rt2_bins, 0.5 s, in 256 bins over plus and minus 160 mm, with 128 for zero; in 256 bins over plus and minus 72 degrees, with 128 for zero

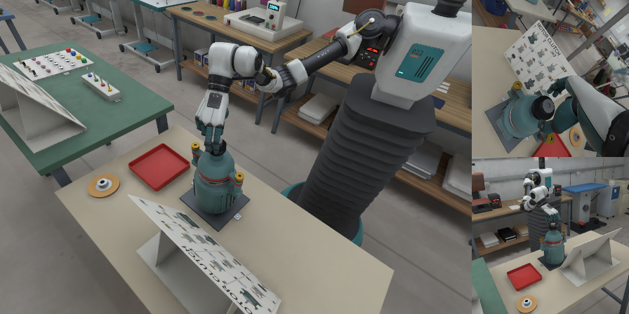R 563 -446 304, 0 0 -100, 96 27 0, 63, tips 15 7 124, 24 85 126, 6 85 125, -10 40 59, -22 40 54. Base. Camera 1012 -185 770, -64 -28 -71, -47 88 8

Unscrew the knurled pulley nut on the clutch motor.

0 141 129 127 128 128 108 72 128 130 129 128 128 128 129 127 128 128 127 131 129 127 131 128 128 128
